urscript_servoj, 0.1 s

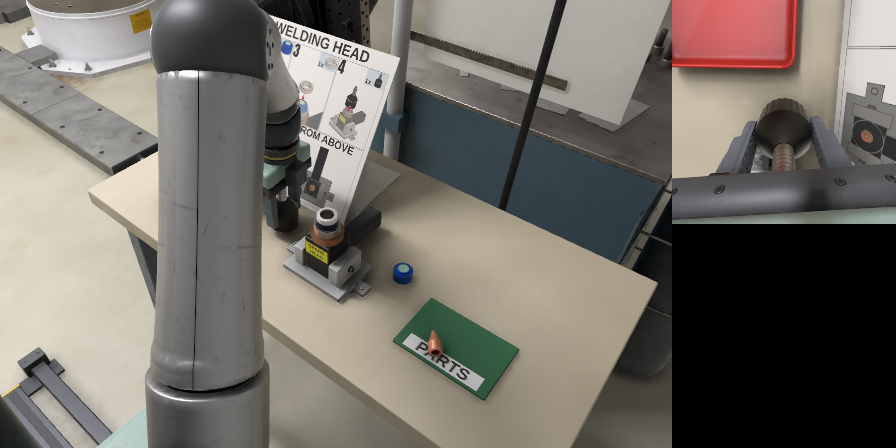R joints -37 30 1 102 -1 48 -57, 452 313 33, 0 0 -100, 100 8 0, 51. Torso joints 411. Camera -49 -219 674, 57 47 -68, 64 -77 0
servoj([-0.6373, 0.5292, 0.0176, 1.7750, -0.0157, 0.8407, -0.9928])
rq_move(136)
set_torso([0.411])

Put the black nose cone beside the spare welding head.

servoj([-0.6368, 0.5353, 0.0177, 1.7893, -0.0157, 0.8122, -0.9885])
rq_move(159)
